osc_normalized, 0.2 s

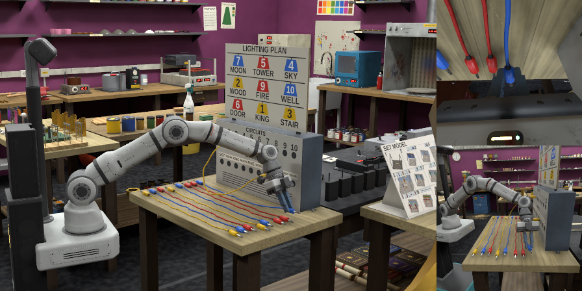R 781 -278 891, 18 -47 -87, 93 36 0, 16. Base. Camera -300 -2013 1587, 40 89 -22, 91 -41 0

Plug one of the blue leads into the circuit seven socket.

[-0.058, 0.014, 0.179, -0.004, -0.006, 0.202, 0.99, 0.000, 0.000, 0.000]
